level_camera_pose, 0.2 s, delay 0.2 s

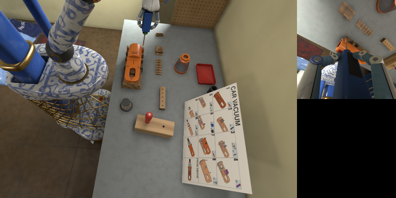R 38 561 712, -11 99 -13, 6 -12 -99, 35, tips 0 -21 144, 22 13 145, -28 10 146. Base. Camera 1582, 8 90 44, 100 -8 0
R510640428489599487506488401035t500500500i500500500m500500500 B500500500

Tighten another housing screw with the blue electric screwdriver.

R510640428487598487507488401021t500515493i456485467m551489464
